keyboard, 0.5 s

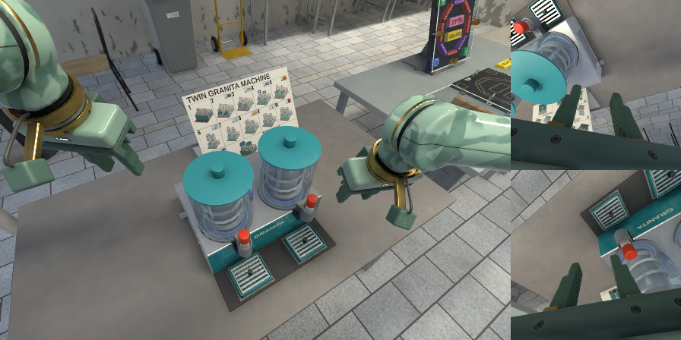R 195 389 276, -4 97 25, -99 -1 -16, 41. L -211 278 255, 4 97 24, -99 0 15, 41. Base. Head 0 49. Camera 655, 0 75 66, 100 0 0

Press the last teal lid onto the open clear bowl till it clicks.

esc
